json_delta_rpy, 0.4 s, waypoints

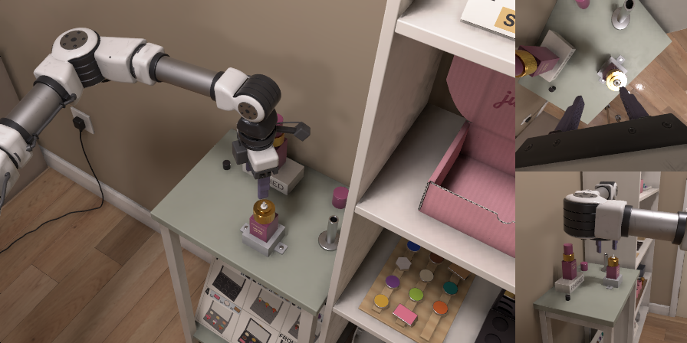R 719 -185 172, 0 1 -100, -41 -91 -1, 64. Camera 217 -721 1095, 43 46 -77, 73 -68 0

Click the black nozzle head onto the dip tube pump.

{"arm": {"position": {"x": 41.0, "y": 113.3, "z": -11.2}, "rotation": {"roll": -0.2, "pitch": 0.0, "yaw": 4.4}, "grip": 0.34}}
